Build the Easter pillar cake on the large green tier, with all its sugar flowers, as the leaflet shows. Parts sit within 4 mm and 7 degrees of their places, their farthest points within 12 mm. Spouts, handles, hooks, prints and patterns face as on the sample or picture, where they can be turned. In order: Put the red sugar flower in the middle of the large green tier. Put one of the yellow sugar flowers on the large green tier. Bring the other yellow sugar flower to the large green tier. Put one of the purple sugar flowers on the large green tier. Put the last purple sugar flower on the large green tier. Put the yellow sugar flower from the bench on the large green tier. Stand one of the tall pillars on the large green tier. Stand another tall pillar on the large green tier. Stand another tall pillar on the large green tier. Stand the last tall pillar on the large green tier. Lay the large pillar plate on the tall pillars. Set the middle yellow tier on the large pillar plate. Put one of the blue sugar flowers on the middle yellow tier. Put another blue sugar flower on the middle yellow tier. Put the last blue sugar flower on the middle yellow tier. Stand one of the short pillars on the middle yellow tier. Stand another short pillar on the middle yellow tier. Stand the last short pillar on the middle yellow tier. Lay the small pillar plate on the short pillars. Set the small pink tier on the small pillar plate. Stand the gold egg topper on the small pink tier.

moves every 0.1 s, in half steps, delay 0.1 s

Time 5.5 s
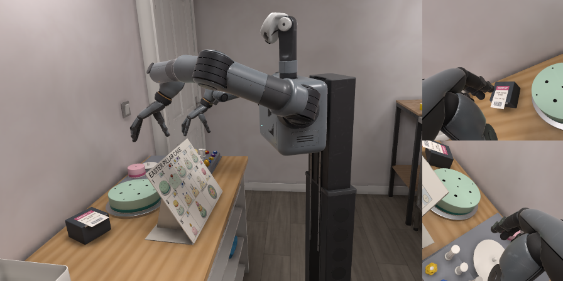C517 R474603635500600500401500489096t517487622i529606624m506607625r482607621e585552661 L437578542500600500599500511096t517513622i529394623m506393625r482393621e499517464

hold
L504500485500498500500
L510502464500496500500
L518502437500494500500
L528502412500492500500
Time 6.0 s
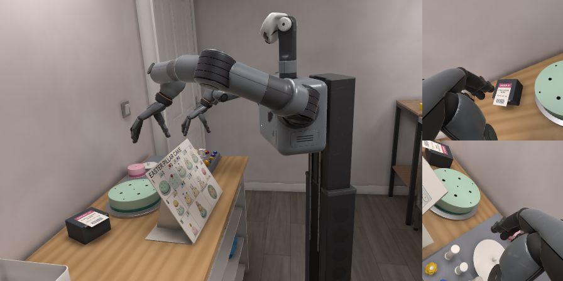C517 R473603635500600500401500489096t517487622i529606624m506607625r482607621e585552661 L439579537500600500599500513096t517513622i529394623m506393625r482393621e500517461

L533504394500490500500
L534504386500490500500
L535504383499490498500
L535504383499488498500
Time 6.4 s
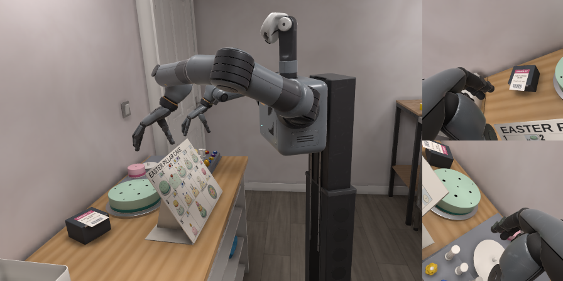C517 R474603635500600500401500489096t517487622i529606624m506607625r482607621e585552661 L446580514499600500598500520096t517513622i529394623m506393625r482393621e510517443

L535504383499488498500e583506426
L535506383499488498500e590508433
L535504383500488500500e594514439
L535504383500490500500
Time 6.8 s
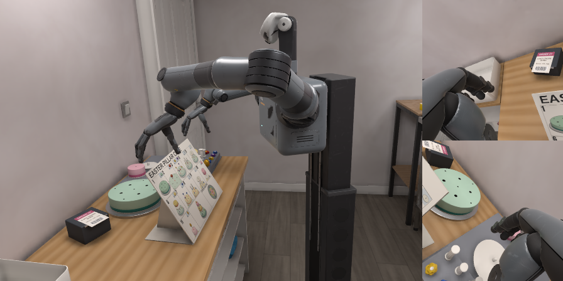C517 R474603635500600500401500489096t517487622i529606624m506607625r482607621e585552661 L453581488500600500596500529096t517513622i529394623m506393625r482393621e528518427

L535504383499490498500
L535506383499488498500
L535504383499488498500
L535504383499488498500
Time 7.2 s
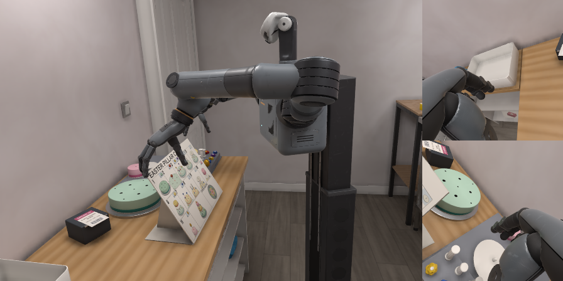C517 R474603635500600500401500489096t517487622i529606624m506607625r482607621e585552661 L461582462500600500593500537096t517513622i529394623m506393625r482393621e551523416

L535504383500488500500
L535504383498488501500
L536504385498488501500e577522507
L534504388500490500500e566522509
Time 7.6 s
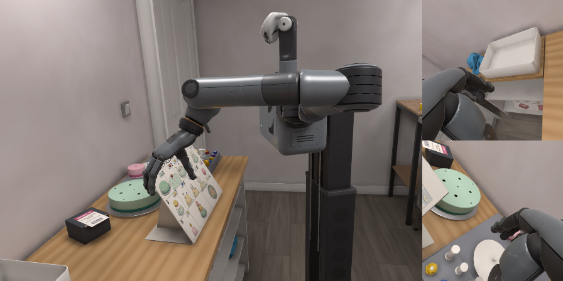C517 R474603635500600500401500489096t517487622i529606624m506607625r482607621e585552661 L469583437499600500589501545096t517513622i529394623m506393625r482393621e572528415

L528506402500490500500e547516509
L523508420499490498500e533510507
L518512440499492498500
L511518459
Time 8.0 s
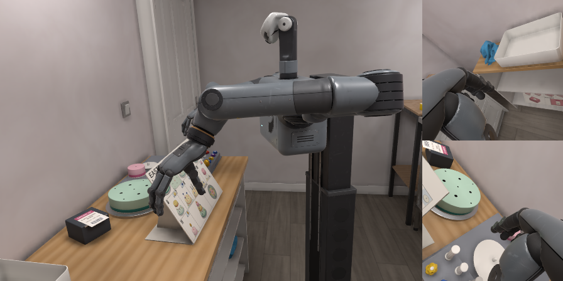C517 R474603635500600500401500489096t517487622i529606624m506607625r482607621e585552661 L475584417500600500586500551096t517513622i529394623m506393625r482393621e583532416

L507516478
L503508491
hold
hold
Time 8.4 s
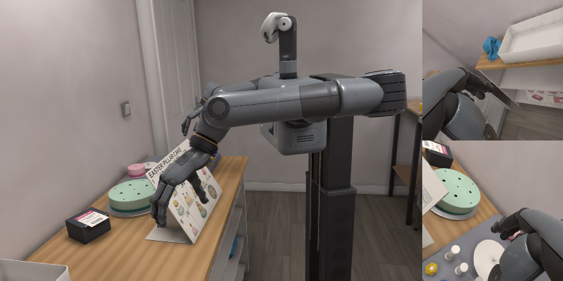C517 R474603635500600500401500489096t517487622i529606624m506607625r482607621e585552661 L476587413500600500585500552096t517513622i529394623m506393625r482393621e585532417

hold
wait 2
R496494512503500501500
R488484539508502504500e502516499
R480472574513504508500e502530499
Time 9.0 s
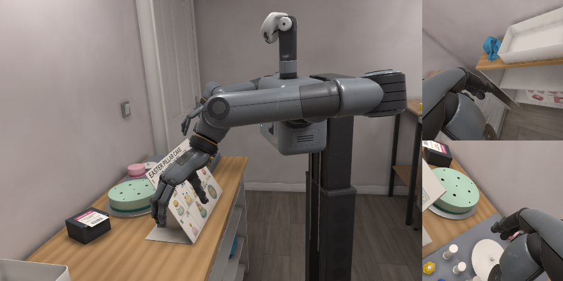C517 R473602637499600502401499489096t517487622i529606624m506607625r482607621e585552661 L476587413500600500585500552096t517513622i529394623m506393625r482393621e585532417

R477460607519506511500e496542498
R479450634524506511500e496554498
R490448654523508509500e491562497
R506456664519510507500e481576493
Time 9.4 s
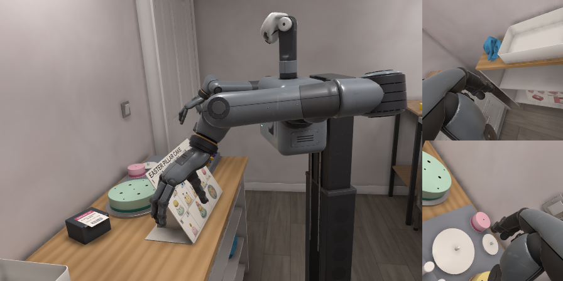C517 R468593663492598516400493493096t517487622i529606623m506607625r482607621e585561660 L476587413500600500585500552096t517513622i529394623m506393625r482393621e585532417

R522470663515510504500e474580491
R535490650510506501500e466576489
R542514631503502498500e457576486
R541538605495498496500e450572483
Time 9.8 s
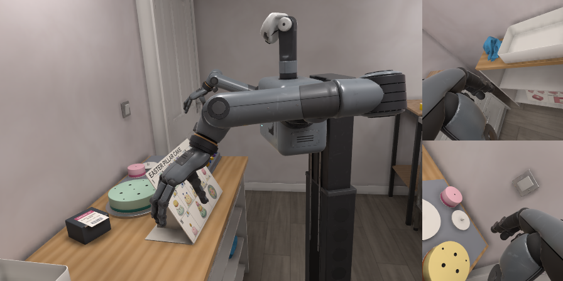C517 R474588697491596525400491498096t517487622i529606623m506607625r482607621e579577659 L476587413500600500585500552096t517513622i529394623m506393625r482393621e585533417

R534554576491492497500e449564481
R525560548491488497500e452554482
R516556528491488497500e458542485
R507544514492490498500e466528489
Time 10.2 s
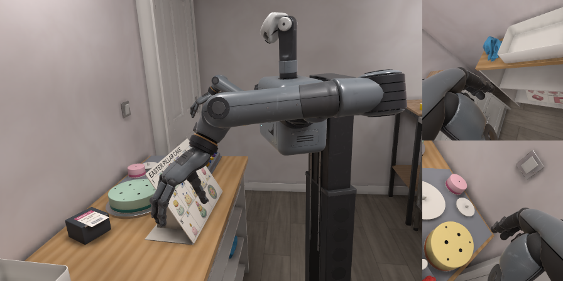C517 R481600712492598517401493492096t517487622i529606623m506607625r482607621e569591655 L476587413500600500585500552096t517513622i529394623m506393625r482393621e585532417

R504528507494494499500e478516493
R501514502497498499500
hold
hold
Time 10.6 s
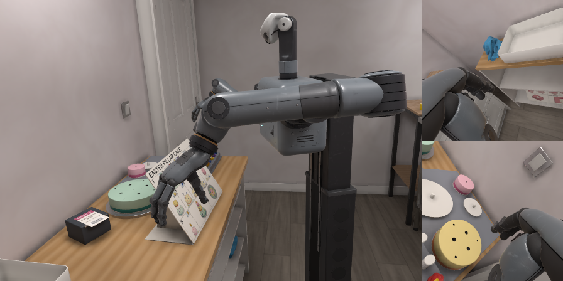C517 R481605713491599513401493488096t517487622i529606623m506607625r482607621e563595653 L476587413500600500585500552096t517513622i529394623m506393625r482393621e585533417

hold
Rm500497500
Rm500480498r501487502
Rm500453484r503461495
Ri500499500m500443461r505439469
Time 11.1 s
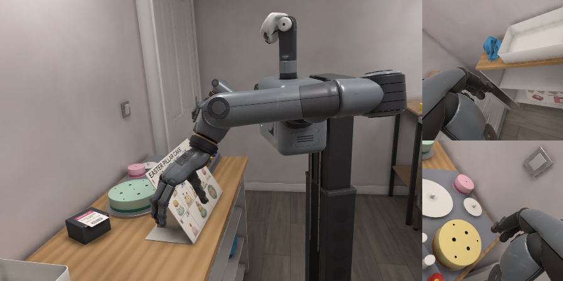C517 R481605713492599513401493488096t517487622i529606623m506595624r483600622e563595653 L476587413500600500585500552096t517513622i529394623m506393625r482393621e585533417

Rm500458455r504447451
Rm500482466r502472455
Rr500493476
Rr500499492
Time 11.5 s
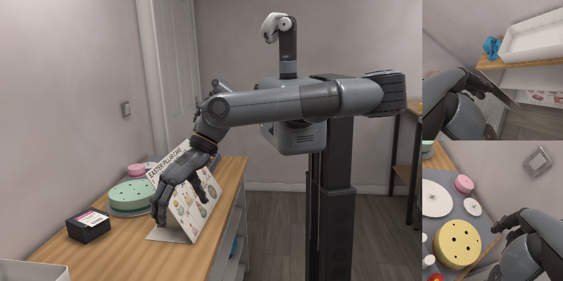C517 R481605713492599513401493488071t517487622i529605624m506544578r487540574e563595653 L476587413500600500585500552096t517513622i529394623m506393625r482393621e585533417

Rt500501500i500497501r500501494
R501516502500494500500t500506502i499488502m500500499
R501540502503484501500t500512502i498484502
R501570502504472502500t500514501i499486500
